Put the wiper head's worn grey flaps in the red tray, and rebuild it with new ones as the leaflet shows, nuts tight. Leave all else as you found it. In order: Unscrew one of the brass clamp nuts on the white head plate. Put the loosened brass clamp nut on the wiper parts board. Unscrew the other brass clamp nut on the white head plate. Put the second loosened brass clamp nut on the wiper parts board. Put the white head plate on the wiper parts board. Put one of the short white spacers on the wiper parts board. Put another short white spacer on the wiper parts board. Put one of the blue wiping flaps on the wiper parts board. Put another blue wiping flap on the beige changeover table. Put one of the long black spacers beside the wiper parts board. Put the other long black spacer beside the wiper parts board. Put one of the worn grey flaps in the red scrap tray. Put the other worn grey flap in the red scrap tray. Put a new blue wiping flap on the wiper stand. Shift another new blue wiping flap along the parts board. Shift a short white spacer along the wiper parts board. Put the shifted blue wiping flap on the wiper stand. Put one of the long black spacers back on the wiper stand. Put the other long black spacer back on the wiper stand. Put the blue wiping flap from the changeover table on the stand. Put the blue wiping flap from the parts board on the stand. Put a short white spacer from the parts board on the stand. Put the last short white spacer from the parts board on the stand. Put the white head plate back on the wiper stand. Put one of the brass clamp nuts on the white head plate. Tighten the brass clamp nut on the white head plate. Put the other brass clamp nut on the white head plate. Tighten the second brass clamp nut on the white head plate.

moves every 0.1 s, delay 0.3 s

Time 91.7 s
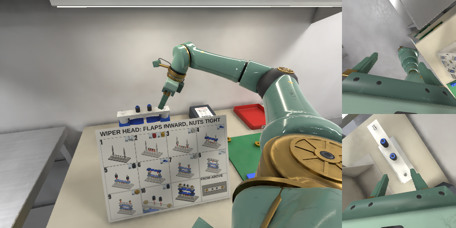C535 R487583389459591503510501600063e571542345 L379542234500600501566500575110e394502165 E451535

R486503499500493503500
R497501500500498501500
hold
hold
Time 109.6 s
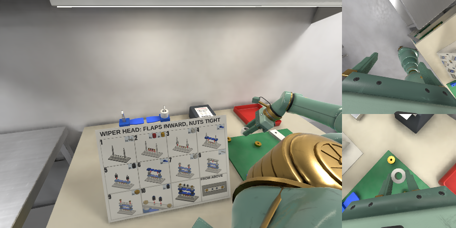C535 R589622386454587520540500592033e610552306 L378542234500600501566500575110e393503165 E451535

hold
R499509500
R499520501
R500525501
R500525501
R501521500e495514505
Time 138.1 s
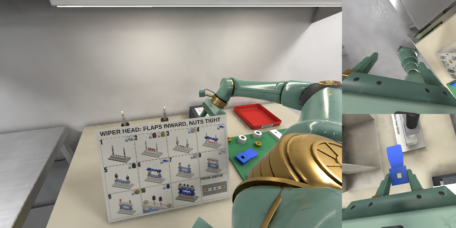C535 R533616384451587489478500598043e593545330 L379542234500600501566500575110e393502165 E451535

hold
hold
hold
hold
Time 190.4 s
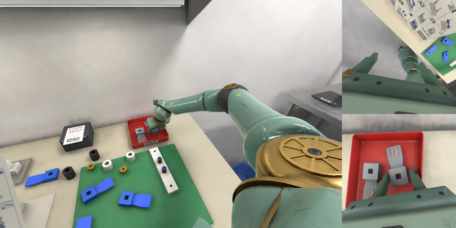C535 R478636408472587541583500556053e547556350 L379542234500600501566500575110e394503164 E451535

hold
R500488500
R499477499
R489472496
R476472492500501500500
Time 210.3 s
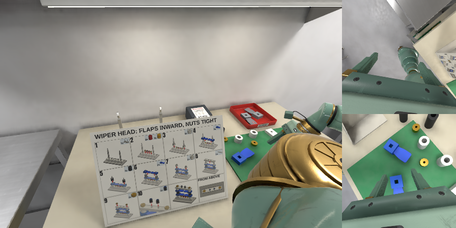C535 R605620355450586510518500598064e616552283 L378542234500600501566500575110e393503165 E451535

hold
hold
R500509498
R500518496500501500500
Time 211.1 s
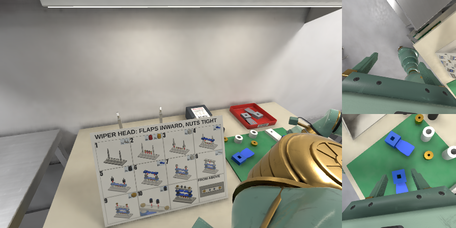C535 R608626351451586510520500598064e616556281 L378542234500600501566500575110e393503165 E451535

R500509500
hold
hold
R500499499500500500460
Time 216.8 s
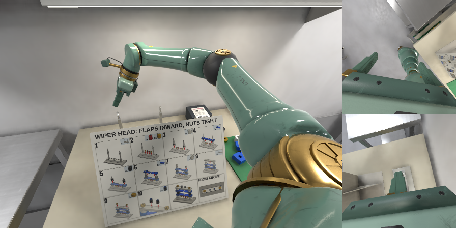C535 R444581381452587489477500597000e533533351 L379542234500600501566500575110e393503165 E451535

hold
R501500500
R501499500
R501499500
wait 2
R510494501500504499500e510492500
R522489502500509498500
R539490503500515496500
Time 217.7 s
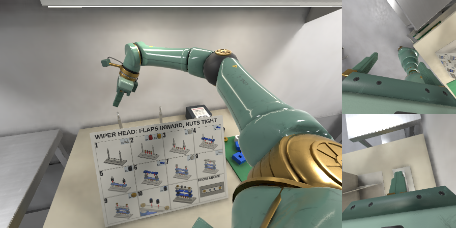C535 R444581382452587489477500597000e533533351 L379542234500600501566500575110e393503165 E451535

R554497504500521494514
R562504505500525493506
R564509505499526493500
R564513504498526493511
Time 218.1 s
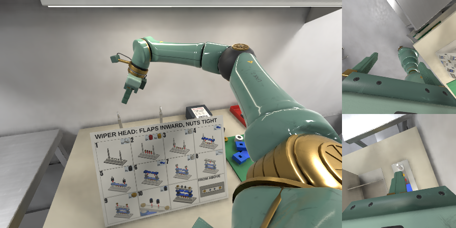C535 R460578383455589499498500600014e549529350 L379542234500600501566500575110e394503165 E451535

R564516504498526492525
R563518504498526493500
R563520504497526493514
R563520503496525493500
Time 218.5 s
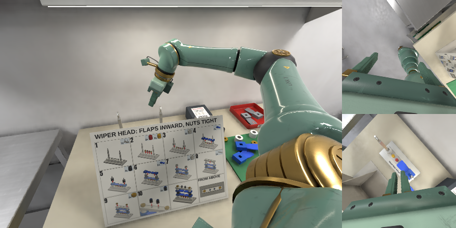C535 R484582384464593512532500595025e566532347 L379542234500600501566499575110e393503165 E451535

R563521503495525494511
R563522502495525494500
R562522502495525495504
R562523502494525495500e521517479
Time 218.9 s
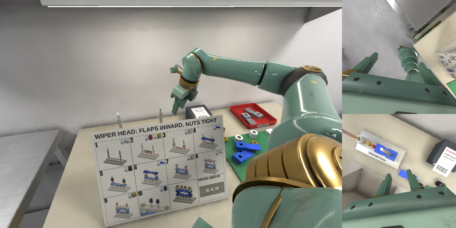C535 R511591386478596518565500576052e582539339 L379542234500600501566500575110e393503165 E451535

R562524502494525496500
R561524501494525497500
R561524501494525497500
R560525501493525497500
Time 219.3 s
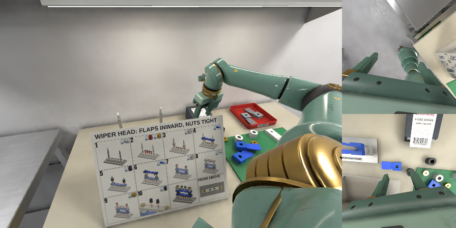C535 R541602386492598515590501543056e596549327 L379542234500600501566500575110e393503165 E451535

R559525501493525498500e509509486
R555525501494523499500e506509490
R551523501495521499500e504506493
R540518500496516499500e502504496
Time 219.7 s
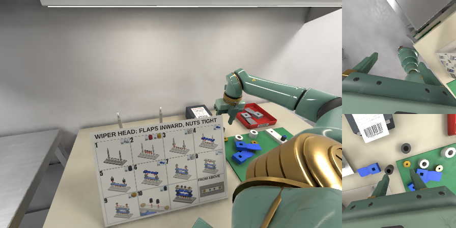C535 R564611386498600508599501511056e601551321 L379542234500600501566500575110e393503165 E451535

R527512500497511500500
R513505501499506500500
R504501500
hold
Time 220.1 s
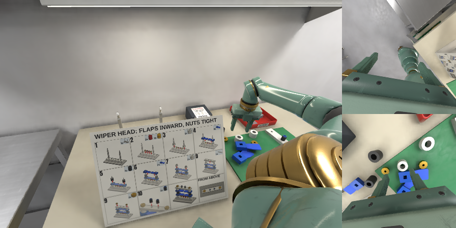C535 R583621386500600501599500483056e603554317 L379542234500600501566500575110e393503165 E451535

hold
hold
hold
hold
R499499500
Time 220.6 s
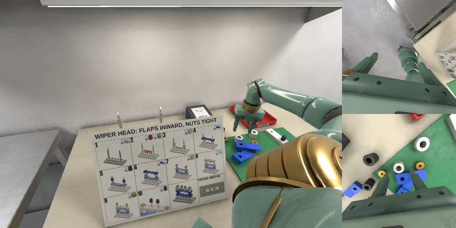C535 R585621386500600500598500480056e603555317 L379542234500600501566500575110e393503165 E451535

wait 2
R500500500
hold
R500501500
R500509500
R500518500
R501525500
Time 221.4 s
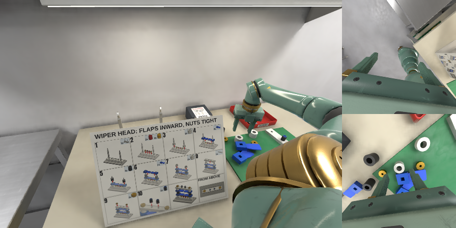C535 R585622386500600500598500480056e603555317 L379542234500600501566500575110e393503165 E451535

R501527500e495509505
R501523500e496508503
R500517500e497506502
R500508500e498504502
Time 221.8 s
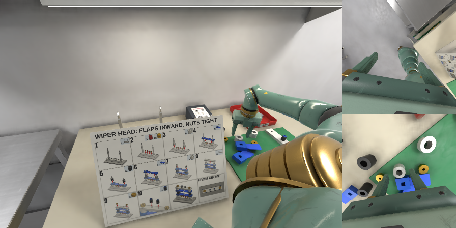C535 R585632386500600500598500480056e601557319 L379542234500600501566500575110e393503165 E451535

hold
hold
R500500499500500500460
R500500500500500500460
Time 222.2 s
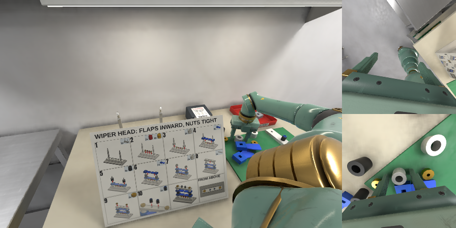C535 R585636387500600500598500480056e600558320 L379542234500600501566500575110e393503165 E451535

R500500500500500500460
R500499500500500500490
R500499500500500500490
R500500500500500500490
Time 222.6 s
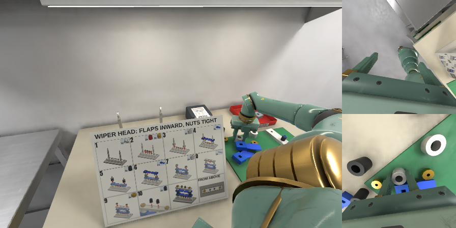C535 R585636387500600500598500480034e600558320 L379542234500600501566500575110e393503165 E451535

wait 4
R500487499
R501475499500498500500
R509471497500488500500
R518473494500475500500
R528479492500461500500e510493488
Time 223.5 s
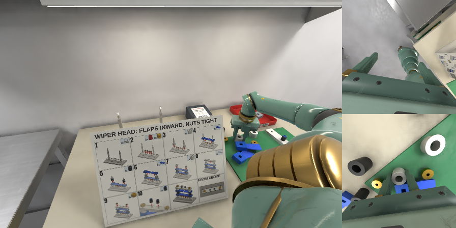C535 R585634387500600500598500480034e601558319 L379542234500600501566500575110e393503164 E451535

R535484491500451500500e510492487
R538490490500447500500e509492488
R537494490500446499500e508490488
R536499490501448499500e507490491
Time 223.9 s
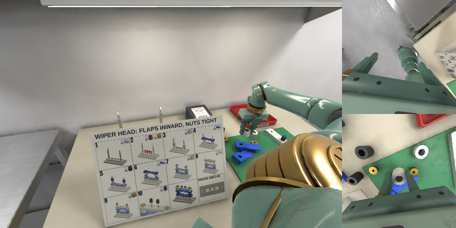C535 R592623385500600500599500515034e605554315 L379542234500600501566500575110e393503165 E451535

R534502491500452500500e504493493
R526504493500462500500e502498496
R517506496500474500500
R509504498500487499500
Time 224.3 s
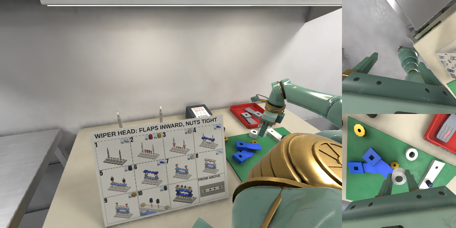C535 R608620380500600500558500581034e608549309 L379541234500600501566500575110e394502165 E451535

hold
hold
hold
hold
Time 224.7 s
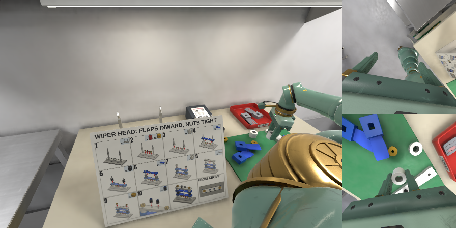C535 R616622378500600500521500598034e608549309 L379542234500600501566500575110e393503165 E451535

R500509499
R500519499
R500525500
R500525500
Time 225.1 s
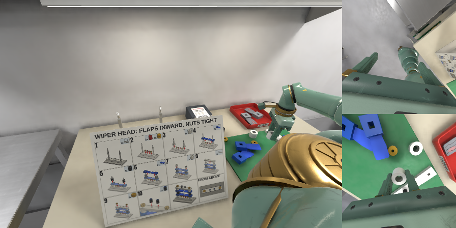C535 R616624378500600500521500598034e608549309 L379542234500600501566500575110e393503165 E451535

R500520500e496512503
R500514500
R500508499
hold
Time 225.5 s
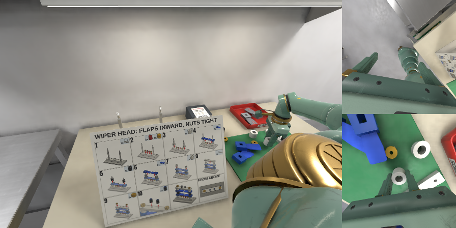C535 R616634378500600499521501598034e607553311 L378542234500600501566500575110e393503165 E451535

hold
hold
hold
hold
R501500500
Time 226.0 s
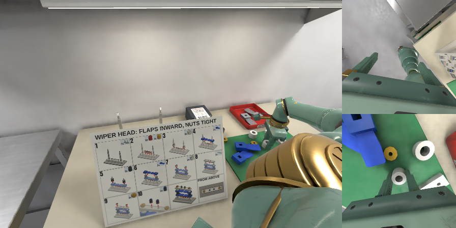C535 R616637378500600500521500598034e606556312 L378542234500600501566500575110e393503165 E451535

hold
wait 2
R500500499500500500522
hold
hold
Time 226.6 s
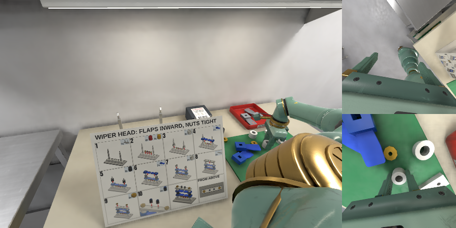C535 R616637378500600500521500598034e606556312 L378542234500600501566500575110e393503165 E451535

hold
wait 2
R500490500
R497479500500500502500
R484472498500500506500
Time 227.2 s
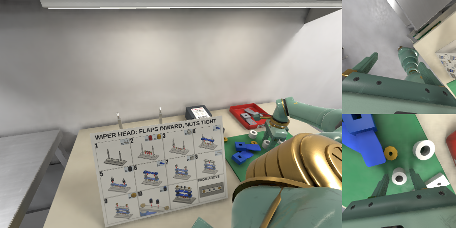C535 R616637378500600500521500598056e606556311 L378542234500600501566500575110e393503165 E451535

R470470496500500511505
R458472495499500515500e506498488
R451477495499501518497e504504490
R449485496499501519500e502508493
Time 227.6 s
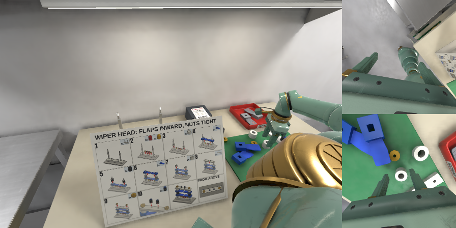C535 R612628377494600500521501598057e608553309 L378542234500600501566500575110e393503165 E451535

R453491496499501518500e500511495
R464498496499501514500e499513496
R476502498499501510500
R488504498
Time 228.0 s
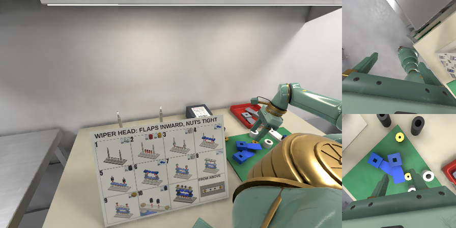C535 R590618375467594500521508597058e610553304 L379541234500600501566500575110e394502165 E451535

R495501499500500502500
hold
R500499500
hold
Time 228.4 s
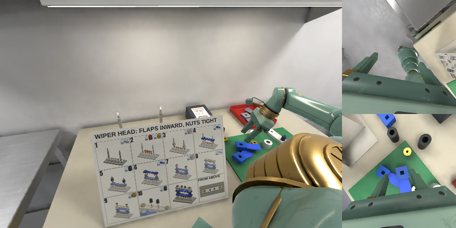C535 R583620375459591499521510597058e610556304 L379542234500600501566500575110e393503165 E451535

hold
R500508500500500500503
R500517500500500500496
R501522501
R501522501
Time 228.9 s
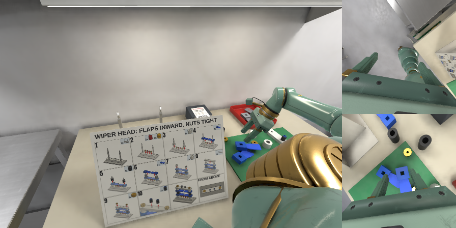C535 R583620375459591499521510597058e610556304 L379542234500600501566500575110e393503165 E451535

R500518500e496511503
R500514500e497509501
R500512499
R500510499
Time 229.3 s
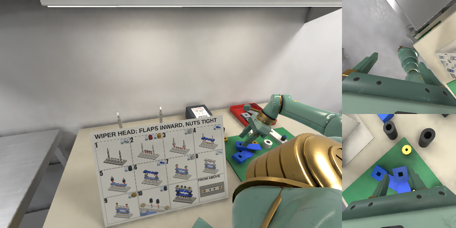C535 R583629375459591499521510597054e608560306 L379542234500600501566500575110e393503165 E451535

R501506500
hold
hold
R500499500500500500460
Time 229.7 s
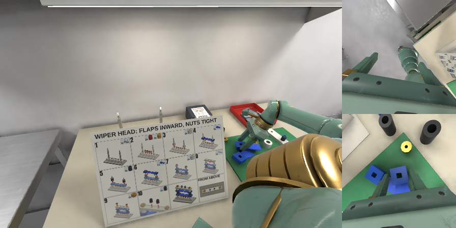C535 R583634375459591499521510597054e607562307 L379542234500600501566500575110e393503165 E451535

R500499500500500500460
R500500500500500500460
R500500499500500500490
R500499499500500500490
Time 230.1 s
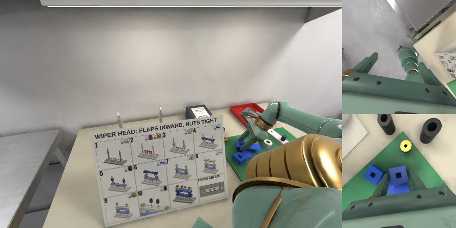C535 R583635375459591499521510597044e607562307 L379542234500600501566500575110e393503165 E451535

R500499500500500500490
hold
R500500500
hold
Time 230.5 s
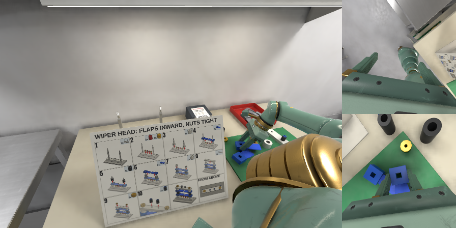C535 R583635375459591499521510597044e607562307 L379542234500600501566500575110e393503165 E451535

hold
hold
R498488500
R494476501
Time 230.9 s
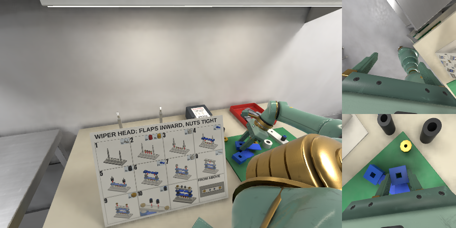C535 R583635375459591499521510597044e607562307 L379542234500600501566500575110e393503165 E451535

R482468505500498501500e501490504
R468465510501496501500e497492511
R457463514501496501500e494491516
R452465514501496501500e491490521
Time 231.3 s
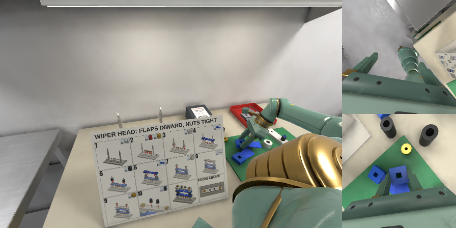C535 R581628376459591499521510597044e608559307 L379542234500600501566500575110e393503165 E451535

R448466513501495502500e488491523
R447468512502495502500e486492524
R446470511502495502500
R445471510501495502500
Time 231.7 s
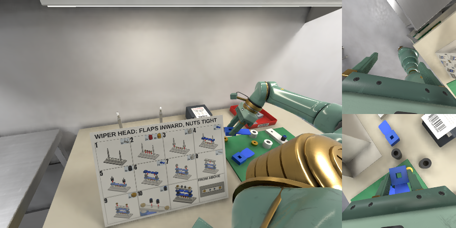C535 R562613382458591498515509599044e604555315 L379542234500600501566500575110e393502165 E451535

R444471508501495502500
R444472506502495502500
R444474505502494502500
R443476504501494502500
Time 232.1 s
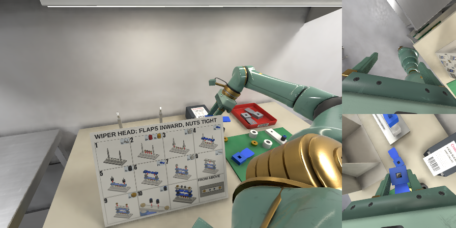C535 R541601386456590497508507599044e598551324 L379542234500600501566500575110e393503165 E451535

R442477502501495502500
R441478500502495502500
R441480498502495502500e462478519
R440481497502495502500
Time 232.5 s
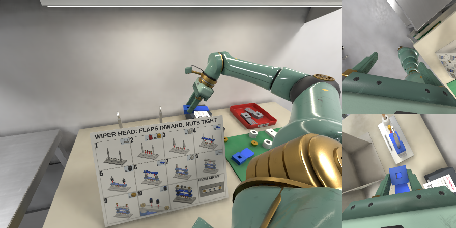C535 R516590389454589494499506600044e587542336 L379542234500600501566500575110e393503165 E451535

R441483496502495502500
R440487494501494502500
R439490492501494502500
R439494490501495502500
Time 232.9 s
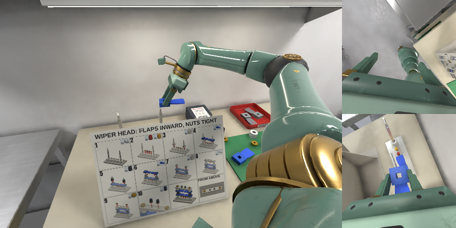C535 R490581389453588493491503600044e570533345 L379542234500600501566500575110e393503165 E451535

R442500489502495502500
R448506488502495502500
R461509491
R475509494501498501500
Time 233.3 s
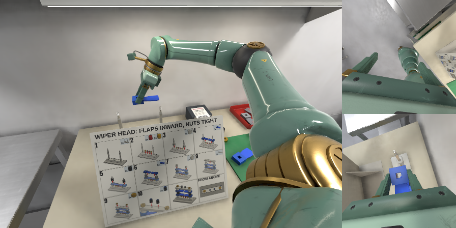C535 R460577385452587489481502598044e544528350 L379542234500600501566500575110e393503165 E451535

R489506498
R498502500
hold
hold
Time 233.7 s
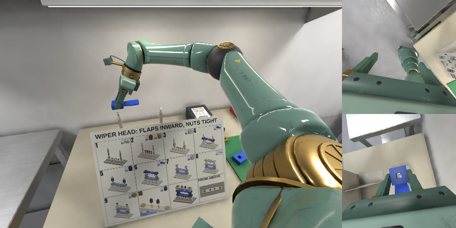C535 R445580381452587488477500597044e534529351 L379542234500600501566500575110e394503165 E451535

hold
hold
hold
hold
hold
